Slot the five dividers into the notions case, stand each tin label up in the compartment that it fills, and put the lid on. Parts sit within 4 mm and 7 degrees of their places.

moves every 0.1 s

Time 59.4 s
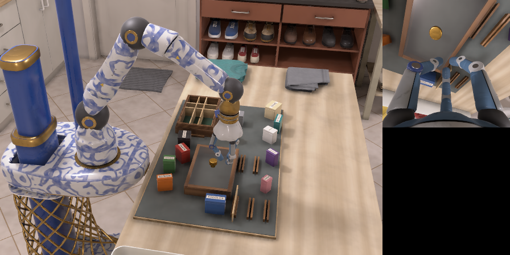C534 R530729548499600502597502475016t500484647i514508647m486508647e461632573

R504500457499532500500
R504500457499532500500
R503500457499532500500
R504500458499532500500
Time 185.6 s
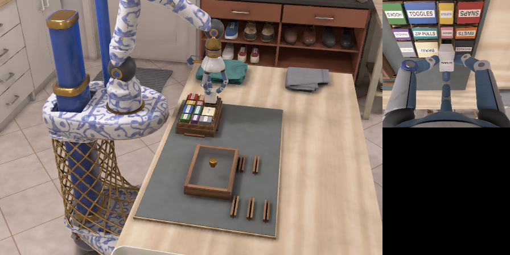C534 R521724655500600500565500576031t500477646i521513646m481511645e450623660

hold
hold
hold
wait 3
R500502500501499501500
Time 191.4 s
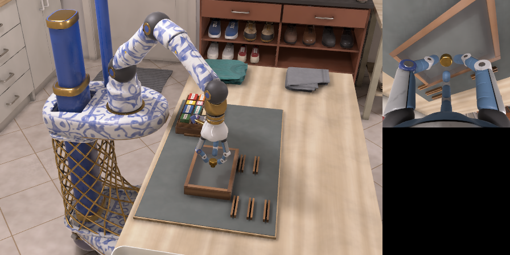C534 R520737561500600500594500533036t500474646i523513647m478513646e473645620

R500510500t500502500i498499500m501499500
R500506500t500504500i496498500m503498500
R500503500t500504500i496498500
Rt500504500i496498500m503498500
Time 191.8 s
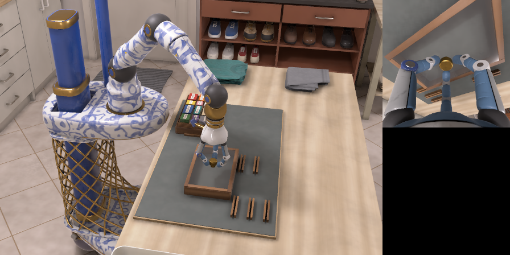C534 R520740561500600500594500533030t500478646i520511647m480512646e474646619

Rt500504500i496498500m503498500
Rt500504500i496498500m503498500
R500500500t500499500i500500499m503498501
Rm503498501
Rt500504498i494496497m503498498
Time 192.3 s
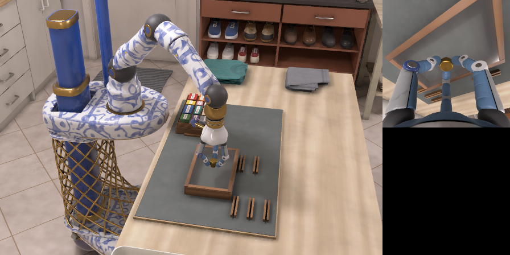C534 R520741561500600500594500533025t500479647i518511646m483510647e474646619

Rt500511496i486492494m511494494
Rt500514494i483490492m514492491
Rt500513495
hold
R500499500
R500494500
R500486501
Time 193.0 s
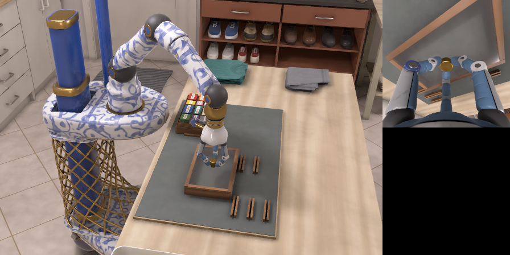C534 R520741561500600500594500533021t500481646i516510646m484509646e473646619

R499473504
R499463509
R498460518t500514493i483489490m515491491
R497464528t500516492i481488488m517490490
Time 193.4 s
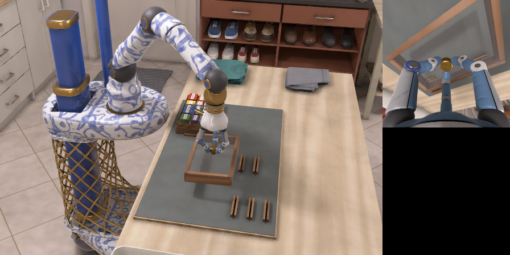C534 R520727565500600500594500533021t500481646i516510646m484509646e470640624

R496474538t500517492i479487487m519489489
R495484545
R495493549
R495497549
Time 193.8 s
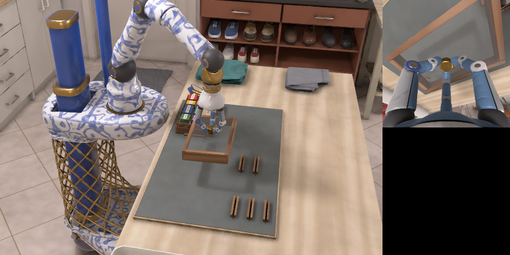C534 R517719583500600499594500533021t500481646i515510646m484509646e463631637

R495499549
R495499549
R495499549
R495499549
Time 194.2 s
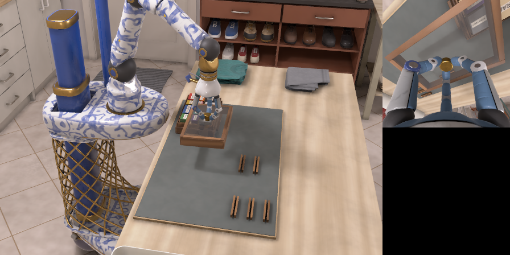C534 R515719603500600499594500533021t500481646i515510646m484509646e455625648

R495499548
R495499549
R495499549
R496499548501499500500
